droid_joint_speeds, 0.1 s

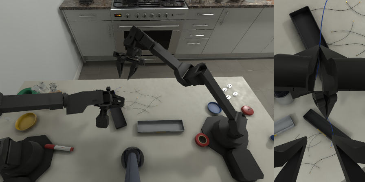R joints 47 52 18 38 112 92, 336 2 201, -49 31 -81, 51 86 2, 40. L joints 74 11 104 -30 53 -104, 261 75 103, 45 -12 -88, -23 -97 2, 0. Camera -87 -8 659, 58 -7 -81, -11 -99 0

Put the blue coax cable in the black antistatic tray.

[0.00, 0.00, -0.01, 0.00, 0.00, 0.00, 0.39, 0.00, 0.30, -0.26, 0.02, 0.34, 0.56, 1.00]
